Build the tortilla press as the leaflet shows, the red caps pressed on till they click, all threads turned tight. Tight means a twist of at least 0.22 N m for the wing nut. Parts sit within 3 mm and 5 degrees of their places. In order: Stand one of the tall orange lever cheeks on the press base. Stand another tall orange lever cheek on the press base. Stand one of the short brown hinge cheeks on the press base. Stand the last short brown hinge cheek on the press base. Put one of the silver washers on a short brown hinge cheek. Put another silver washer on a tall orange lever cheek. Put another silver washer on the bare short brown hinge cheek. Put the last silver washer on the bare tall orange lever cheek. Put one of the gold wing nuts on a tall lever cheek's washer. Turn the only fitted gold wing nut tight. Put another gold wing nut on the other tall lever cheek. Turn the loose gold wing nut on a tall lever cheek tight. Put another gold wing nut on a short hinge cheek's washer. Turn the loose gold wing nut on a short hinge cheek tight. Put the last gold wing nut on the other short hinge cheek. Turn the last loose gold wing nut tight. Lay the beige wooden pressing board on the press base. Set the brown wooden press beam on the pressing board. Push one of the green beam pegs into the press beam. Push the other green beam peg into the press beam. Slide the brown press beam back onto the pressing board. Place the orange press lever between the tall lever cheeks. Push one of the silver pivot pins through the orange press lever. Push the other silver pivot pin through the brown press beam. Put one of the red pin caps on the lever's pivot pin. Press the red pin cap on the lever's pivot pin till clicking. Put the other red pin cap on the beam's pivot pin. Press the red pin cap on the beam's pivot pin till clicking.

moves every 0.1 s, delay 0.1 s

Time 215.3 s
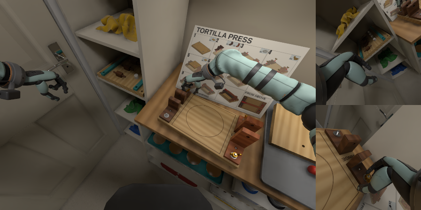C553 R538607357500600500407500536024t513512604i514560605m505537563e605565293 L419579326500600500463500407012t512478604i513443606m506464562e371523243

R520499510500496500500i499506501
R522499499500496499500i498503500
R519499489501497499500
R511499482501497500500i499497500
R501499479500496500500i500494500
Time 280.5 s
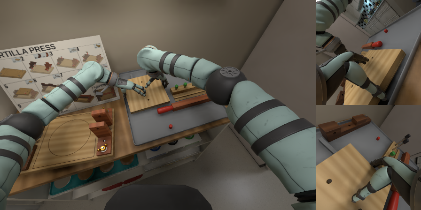C552 R498613372465594502588532535080t513490603i520591604m505592605e543552308 L473615359529595512404529507081t514515602i520412605m505410605e405579293

R503471489499495502500i500484504 L517468491500498499500t490471505e497486505
R508467486498494501500i499484504 L524464486500496499500t490470505
R513465484497492501500m500485501 L529461483499495498500t490469505
R514463483497491501500 L530462482498495498500t490468505
R514464482497491501500i499483505 L531462481498494498500t490467505
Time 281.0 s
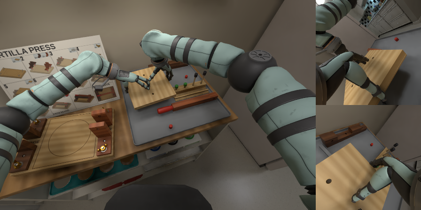C552 R505597369465594498585532542080t513490603i520591604m506591605e556542310 L481599354529595513404529499081t514515602i520412605m505410605e400571294

R516468481497491500500i499482505 L534465479498493498500t490467504
R519473479496490500500i499481505m500483501 L537470478498492498500
R521481478496488500500 L541479475498491498500t489467504
R523489476496487500500i498481505m499483501 L543487474498491497500
R522495476496488500500i498480505 L542492475498491497500t489466504
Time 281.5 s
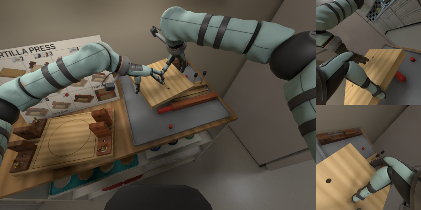C552 R518582361469594489578532554080t513489603i521591604m506591605e574533308 L497584342528595514407531481081t513515602i520412605m505410605e400561297

R520498477496488500500 L539495477498491497500t489465504
R517499478496489500500i499479505m500482501 L535496479499492497500t489464504
R514499480497490499500 L532496482500493498500t489463504
R512499481497491499500i499478505 L530497484499494498500
R511499481497492500500 L528497485499494498500
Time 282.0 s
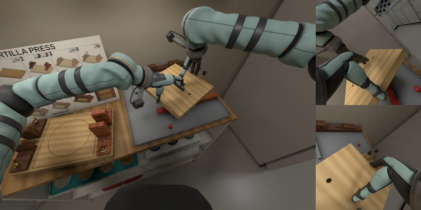C552 R532581352475595480567532567080t513490603i520591604m505591605e589532303 L514582329529594515413533463081t513515602i520412605m505410605e410561303

R509499481497493500500m501482501 L525497487500495498500
R507499483497493500500i499478505m501481501 L521497490501496498500t488463504
R501499487i499477505 L514496496501498499500
Ri499477505m500481501
L502497503
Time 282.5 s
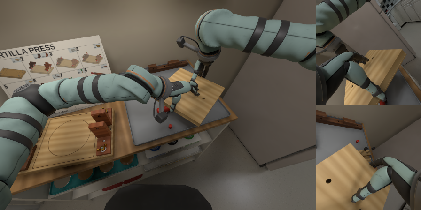C552 R539581346479595475560532573080t513490603i520591604m506591605e597532299 L525582322529594516418534453081t513516601i520412605m505410605e420564307

Ri499476505 Lt488462504
Rm500480501
R494499492 B500500501
Lt488463504 B500500503
Ri498476505 B500501506
